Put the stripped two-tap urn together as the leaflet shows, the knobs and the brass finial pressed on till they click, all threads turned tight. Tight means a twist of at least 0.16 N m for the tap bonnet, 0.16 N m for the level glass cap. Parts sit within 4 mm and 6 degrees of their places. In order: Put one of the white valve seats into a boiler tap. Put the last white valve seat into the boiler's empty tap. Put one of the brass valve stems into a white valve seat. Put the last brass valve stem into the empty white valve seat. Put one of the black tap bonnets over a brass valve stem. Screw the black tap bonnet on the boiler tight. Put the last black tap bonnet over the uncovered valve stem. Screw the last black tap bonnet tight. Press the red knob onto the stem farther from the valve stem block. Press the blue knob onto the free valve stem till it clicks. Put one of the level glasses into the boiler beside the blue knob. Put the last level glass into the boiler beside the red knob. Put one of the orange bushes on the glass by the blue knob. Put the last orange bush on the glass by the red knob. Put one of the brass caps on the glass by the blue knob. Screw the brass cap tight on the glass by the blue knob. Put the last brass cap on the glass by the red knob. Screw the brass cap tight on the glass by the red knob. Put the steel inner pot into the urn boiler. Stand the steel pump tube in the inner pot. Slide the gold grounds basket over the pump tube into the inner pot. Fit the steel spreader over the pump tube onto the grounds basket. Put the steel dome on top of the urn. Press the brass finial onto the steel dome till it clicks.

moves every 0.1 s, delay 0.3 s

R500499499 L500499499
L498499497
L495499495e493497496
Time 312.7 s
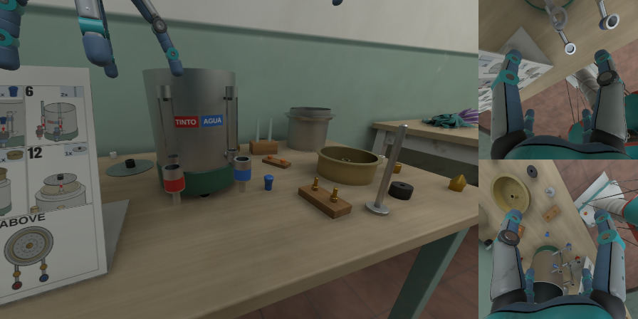C521 R552461327500600500414500449126t500427623i572500623m500572623r428500623e617428303 L466489307500600500585500552126t500573623i573500623m500427623r427500623e415452259

L490499490e486492491
L484500483500499500500e479493487
L476502477
L468504473500498500500
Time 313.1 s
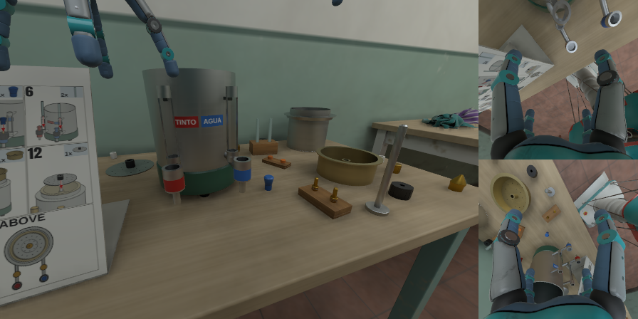C521 R552461327500600500414500449126t500427623i572500623m500572623r428500623e617428303 L465489306500600500585500552126t500573623i573500623m500427623r427500623e414451258

L466504472500497500500
L469503474
L473502479499499500500
L478502483
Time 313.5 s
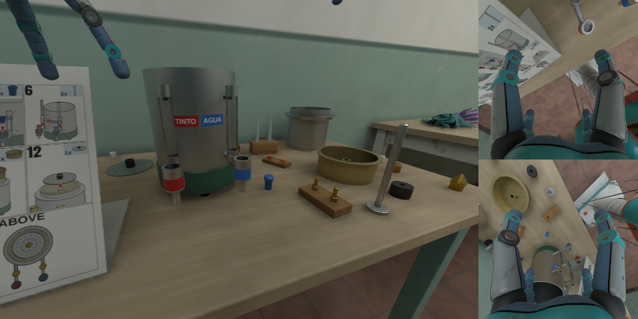C521 R552461327500600500414500449126t500427623i572500623m500572623r428500623e617428303 L453490296500600501584500554126t500573623i573500623m500427623r427500623e401450251

L485501488
L491500492
L495499495
L498499498
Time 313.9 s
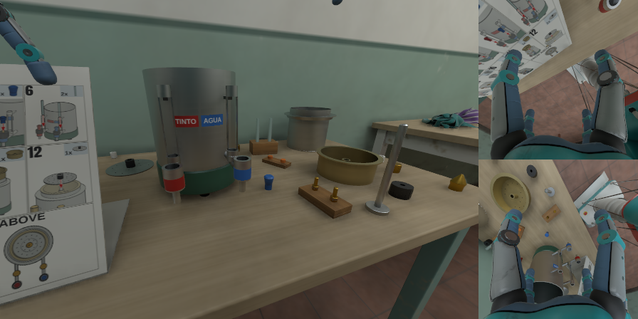C521 R552461327500600500414500449126t500427623i572500623m500572623r428500623e617428303 L442492287500600500583500555126t500573623i573500623m500427623r427500623e390452241

hold
hold
hold
hold
hold
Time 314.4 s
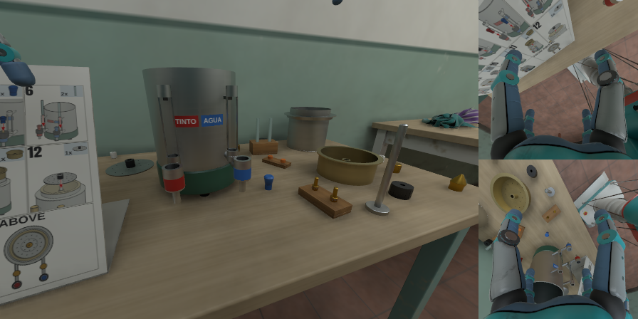C521 R552461327500600500414500449126t500427623i572500623m500572623r428500623e617428303 L440492286500600500583500555126t500573623i573500623m500427623r427500623e387453238

L501497499
hold
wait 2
R501496499e501500502 L500496499e500498500
R501489499e500499506 L501490499e501494500
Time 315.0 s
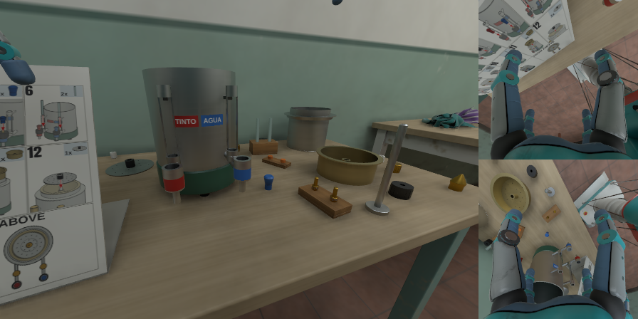C521 R552461327500600500414500449126t500427623i572500623m500572623r428500623e617428303 L440492285500600500583500555126t500573623i573500623m500427623r427500623e387452238

R501482499e500494508 L501482499e501488500
R500477499e499489507 L500476499e502483500
R500473499e498486506 L500472499e502480499
R500476499e498487505 L501477499e502482500
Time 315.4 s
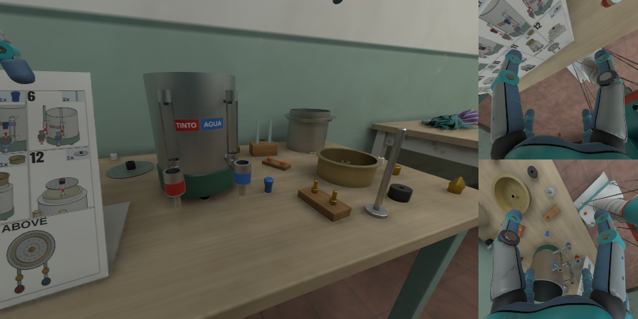C520 R550461323500600500414500449126t500427623i572500623m500572623r428500623e614432300 L437493281500600500583500555126t500573623i573500623m500427623r427500623e385455234

R500481499e499488504 L501481500e501484500
R501482500e500488504 L500482500e501485499
R500481500e500486504 L500481499e501484499
R500480499e499486505 L500480499e501483499
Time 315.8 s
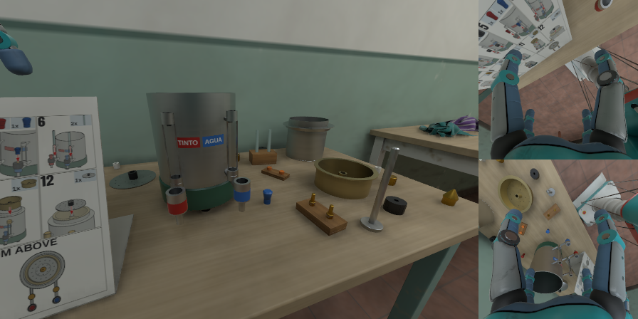C520 R550462326500600500414500449126t500427623i572500623m500572623r428500623e613437306 L438493284500600500583500556126t500573623i573500623m500427623r427500623e386457236

R500482499e499488505 L500482500e501484499
R500488500e500492505 L501488500e500488500
Re500499505 Le500496500
hold
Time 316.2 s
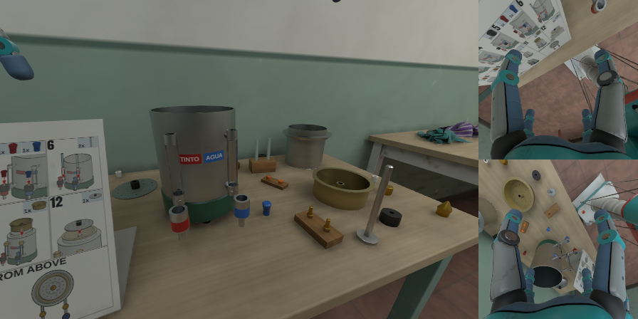C521 R549463324500600500414500450126t500427623i572500623m500572623r428500623e613440306 L437494282500600500583500555126t500573623i573500623m500427623r427500623e386459235

hold
hold
hold
L500498499 B500500499
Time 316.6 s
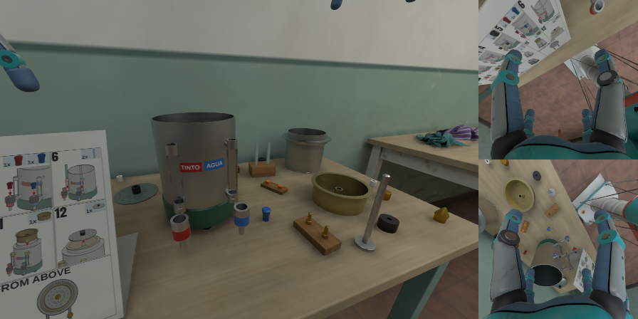C521 R548467324500600500414500450126t500427623i572500623m500572623r428500623e611444308 L436498282500600500583500555126t500573623i573500623m500427623r427500623e385462235

B501500494
B502500487
B502500478
R502499498 B503499469
L502498499 B505498463
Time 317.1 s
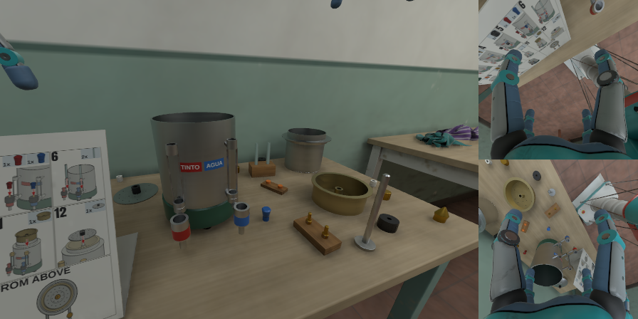C521 R548467324500600500413500450126t500427623i572500623m500572623r428500623e611444307 L436498283500600500584500555126t500573623i573500623m500427623r427500623e385462235

R501499500 B506497458
B506496452
L500499500 B507495447
B508492445
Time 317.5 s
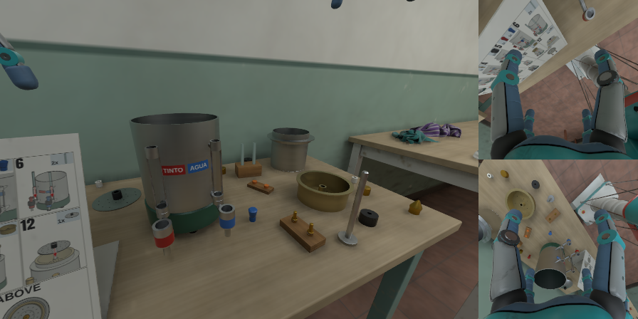C520 R554465323500600500413500452126t500427623i572500623m500572623r428500623e616443306 L440496284500600500585500553126t500573623i573500623m500427623r427500623e388460238

B508490441
B509488440
B510486437
R501499500 L501499500 B509483438
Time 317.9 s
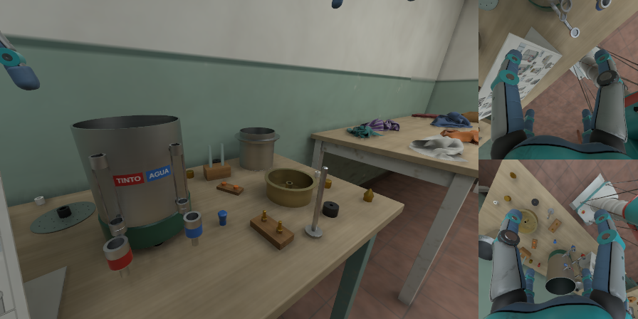C520 R550464326500600500413500451126t500427623i572500623m500572623r428500623e612442310 L437496287500600500584500554126t500573623i573500623m500427623r427500623e385460240

B510481436
B511479434
R501499500 L501498500 B512476437
B513474438
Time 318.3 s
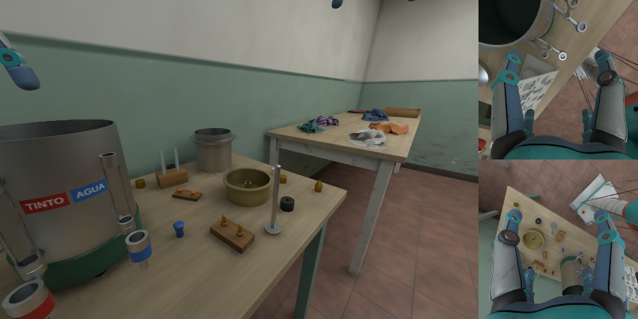C521 R552470327500600500412500452126t500427623i572500623m500572623r428500623e615448309 L438501290500600500585500553126t500573623i573500623m500427623r427500623e386465243

B515471439
B515469441
B515467443
B515465446
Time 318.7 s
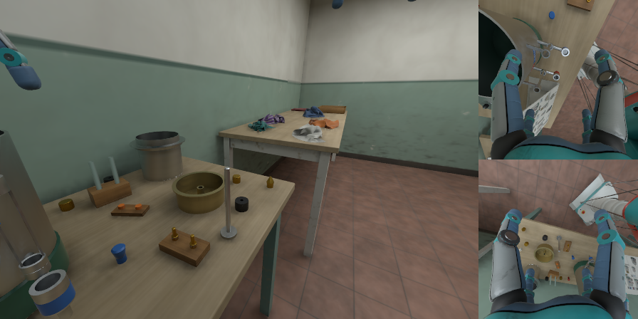C520 R553466323500600500412500452126t500427623i572500623m500572623r428500623e615443305 L439497284500600500585500553126t500573623i573500623m500427623r427500623e387461238

B513463452
B512461456
B511459461
R500499500 B510457466
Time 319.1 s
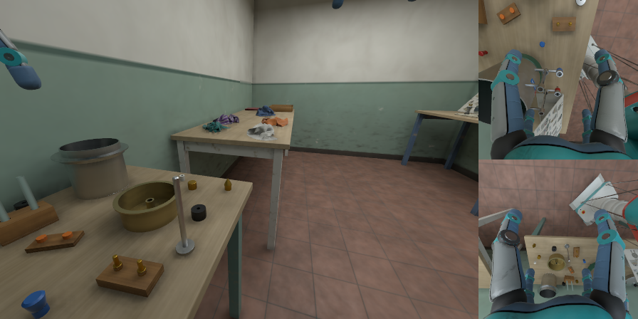C521 R552467325500600500412500452126t500427623i572500623m500572623r428500623e614445307 L438498286500600500585500553126t500573623i573500623m500427623r427500623e386462240

B509455472
B507453479
B505452486
R500498499 B504451494
